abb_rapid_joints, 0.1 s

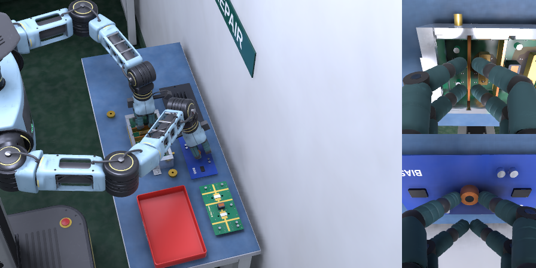R joints 88 21 -96 72 74 -70 -35, 622 -93 831, 33 0 -94, 0 100 0, 17, tips 18 -16 131, 19 17 131, -19 8 129, -19 -7 128. L joints 88 24 -92 94 -92 87 -20, 464 50 843, 0 1 -100, 1 -100 -1, 4, tips 19 11 131, 19 -10 131, -19 -11 131, -19 11 131. Torso joints 608. Base. Camera 254 -1244 2349, 19 61 -77, 96 -26 3
T_ROB_R: MoveAbsJ [87.5,21.3,-96.4,72.2,74.3,-70.5,-35.5], vmax, fine, tool0;
T_ROB_R: g_MoveTo 17.0;
T_ROB_R: Set_thumb [18.3,-15.8,130.9];
T_ROB_R: Set_index [18.6,17.4,130.9];
T_ROB_R: Set_middle [-18.6,8.4,128.6];
T_ROB_R: Set_ring [-18.6,-7.2,128.2];
T_ROB_L: MoveAbsJ [87.7,24.4,-92.5,94.2,-92.5,87.0,-19.5], vmax, fine, tool0;
T_ROB_L: g_MoveTo 4.4;
T_ROB_L: Set_thumb [18.5,10.5,131.3];
T_ROB_L: Set_index [18.6,-10.1,131.0];
T_ROB_L: Set_middle [-18.6,-10.5,131.1];
T_ROB_L: Set_ring [-18.6,10.7,131.3];
Set_torso [607.6];
Set_base [0.0,0.0,0.0];

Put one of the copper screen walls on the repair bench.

T_ROB_R: MoveAbsJ [86.8,21.2,-96.6,71.9,73.8,-69.8,-35.4], vmax, fine, tool0;
T_ROB_R: g_MoveTo 2.2;
T_ROB_R: Set_thumb [18.3,-10.9,129.5];
T_ROB_R: Set_index [18.6,8.8,128.0];
T_ROB_R: Set_middle [-18.6,8.0,128.5];
T_ROB_R: Set_ring [-18.6,-6.7,128.1];
T_ROB_L: MoveAbsJ [86.6,24.3,-93.3,94.1,-93.7,85.7,-19.5], vmax, fine, tool0;
T_ROB_L: g_MoveTo 4.8;
T_ROB_L: Set_thumb [18.5,10.7,131.8];
T_ROB_L: Set_index [18.6,-10.5,131.2];
T_ROB_L: Set_middle [-18.6,-10.1,131.4];
T_ROB_L: Set_ring [-18.6,10.1,131.5];
